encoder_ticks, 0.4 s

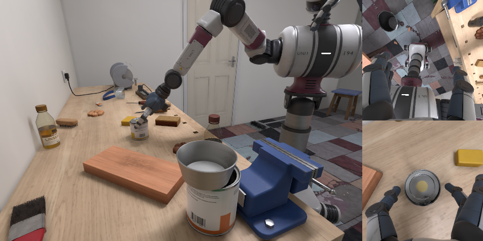R joints 125 27 -43 95 -146 -4 -84, 385 -759 82, 11 -63 -77, -98 -18 0, 96, tips 0 -58 145, 23 102 129, 0 56 146, -23 102 129. L joints 130 3 94 77 129 103 -9, 383 -70 439, 0 0 -100, 0 -100 0, 126, tips 0 76 145, 23 -74 147, 0 -74 147, -23 -74 147. Torso joints 315. Camera 1117 -415 381, -91 -20 -36, -21 98 -1
3467,2355,1554,3128,382,1999,1096,96,0,-58,145,23,102,129,0,56,146,-23,102,129,3531,2079,3123,2927,3513,3223,1945,126,0,76,145,23,-74,147,0,-74,147,-23,-74,147,315

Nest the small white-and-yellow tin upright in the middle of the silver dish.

3452,2376,1575,3110,472,1983,1002,97,0,-58,145,23,102,130,0,56,146,-23,102,130,3530,2080,3122,2929,3513,3222,1945,126,0,76,145,23,-74,147,0,-74,147,-23,-74,147,316
